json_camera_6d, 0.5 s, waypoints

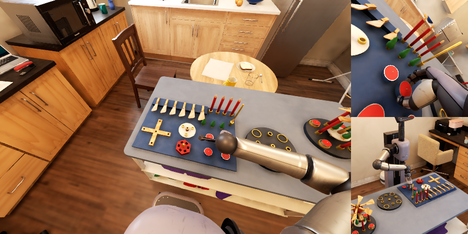R 214 124 618, 0 60 80, 56 -67 50, 32, tips 13 16 104, 20 61 105, 5 60 105, -8 33 49. Base. Camera 604, 0 -59 -81
{"arm": {"position": [0.214, 0.124, 0.618], "rotation": [-0.830, -0.450, 0.331, 0.558, -0.665, 0.496], "gripper": 0.032, "thumb": [0.013, 0.016, 0.104], "index": [0.020, 0.061, 0.105], "middle": [0.005, 0.060, 0.105], "ring": [-0.008, 0.033, 0.049]}, "base": [0.000, 0.000, 0.000]}

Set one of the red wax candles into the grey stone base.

{"arm": {"position": [0.334, 0.100, 0.604], "rotation": [-0.794, -0.487, 0.363, 0.608, -0.637, 0.475], "gripper": 0.017, "thumb": [0.014, 0.027, 0.102], "index": [0.019, 0.055, 0.104], "middle": [0.005, 0.055, 0.104], "ring": [-0.008, 0.034, 0.047]}, "base": [0.000, 0.000, 0.000]}
